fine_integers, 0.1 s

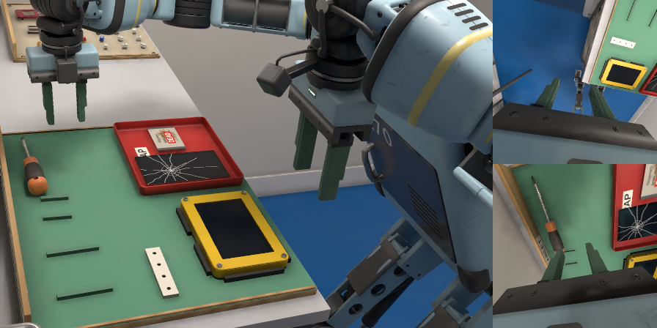R 618 -249 138, -3 5 -100, -100 -4 3, 41. L 401 240 304, 0 1 -100, 0 -100 -1, 56. Base. Camera 758 813 708, -36 -78 -52, -93 35 13
61846,-24852,13811,-22510,21618,909,4125,40069,23954,30420,-31323,-47,37,5647,0,0,0

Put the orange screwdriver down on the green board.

done
